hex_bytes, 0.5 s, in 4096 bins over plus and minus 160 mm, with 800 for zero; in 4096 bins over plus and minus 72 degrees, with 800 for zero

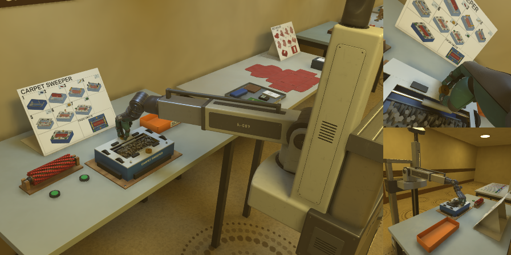R -237 829 1416, 1 100 0, -64 0 76, 20, tips 15 30 122, 24 64 123, 5 64 122, -8 28 65, -17 31 57. Base. Camera 912, 4 48 88, 100 -8 0

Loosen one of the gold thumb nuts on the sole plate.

7FB7FC8018087F9193F2F7F37FB80A8008008008008008008017FF7F4800800800800800800
